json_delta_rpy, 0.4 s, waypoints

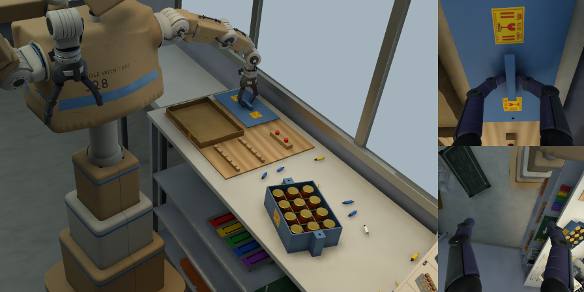R 266 -221 510, 0 0 -100, 0 100 0, 126, tips 0 -74 146, 0 74 147. L -19 756 35, 0 -1 -100, 19 98 -1, 16, tips 0 17 146, 0 -16 147. Base. Camera 1284 -705 1222, -57 57 -59, 67 74 7

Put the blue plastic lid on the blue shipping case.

{"right": {"position": {"x": 0.1, "y": 0.2, "z": 0.0}, "rotation": {"roll": 0.0, "pitch": 0.1, "yaw": 0.0}}, "left": {"position": {"x": 0.1, "y": -0.4, "z": 0.3}, "grip": 0.00, "thumb": {"thumb_x": 0.0, "thumb_y": -26.9, "thumb_z": -13.8}, "index": {"index_x": 0.0, "index_y": 38.2, "index_z": -23.0}}}
